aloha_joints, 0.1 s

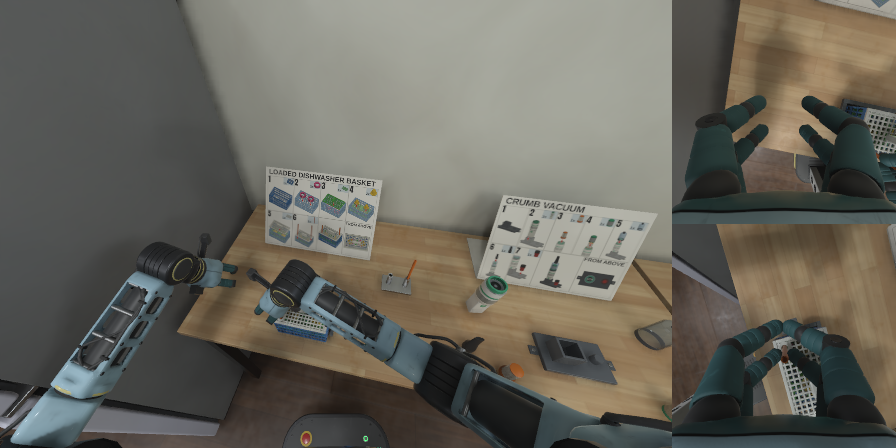R joints 26 -6 -59 88 20 -78 90, 393 170 335, 20 41 -89, 89 -45 0, 0, tips 19 -8 130, 19 6 130, -19 11 131, -19 -10 131. L joints -3 37 -4 118 31 -85 109, 460 317 355, 39 0 -92, 0 -100 0, 36, tips 19 26 131, 19 -26 131, -19 -26 131, -19 26 131. Torso joints 841. Base. Head 0 47. Camera 133 2 926, 68 0 -73, 0 -100 0
[-0.053, 0.653, -0.070, 2.054, 0.540, -1.483, 1.907, 0.32, 0.019, 0.026, 0.131, 0.019, -0.026, 0.131, -0.019, -0.026, 0.131, -0.019, 0.026, 0.131, 0.454, -0.099, -1.038, 1.530, 0.354, -1.359, 1.566, 0.00, 0.019, -0.008, 0.130, 0.019, 0.006, 0.130, -0.019, 0.011, 0.131, -0.019, -0.010, 0.131, 0.841, 0.000, 0.000, 0.000, 0.000, 0.820]

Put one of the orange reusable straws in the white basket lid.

[-0.053, 0.653, -0.070, 2.054, 0.540, -1.483, 1.907, 0.32, 0.019, 0.026, 0.131, 0.019, -0.026, 0.131, -0.019, -0.026, 0.131, -0.019, 0.026, 0.131, 0.454, -0.099, -1.038, 1.530, 0.354, -1.359, 1.566, 0.15, 0.019, -0.019, 0.131, 0.019, 0.019, 0.131, -0.019, 0.019, 0.131, -0.019, -0.019, 0.131, 0.841, 0.000, 0.000, 0.000, 0.002, 0.820]
